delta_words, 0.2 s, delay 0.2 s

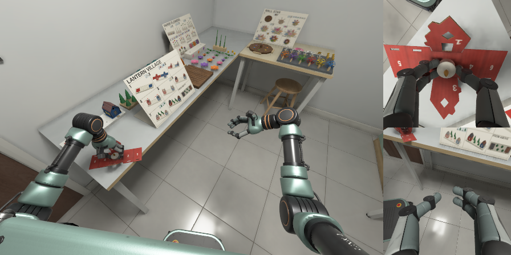R 191 546 449, -73 62 30, 28 -13 95, 22, tips 0 -20 145, 12 19 147, -12 19 146. L -372 633 352, 0 100 -1, -98 0 -20, 27, tips 0 23 145, 12 -22 146, -12 -22 146. Base. Camera 657, 0 77 64, 100 0 0

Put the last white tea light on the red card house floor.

R right 0 open 1t500500500i500499500m500500500 L down 4 tipaway 0 open 5t500503500i500497500m500497500 B500500500
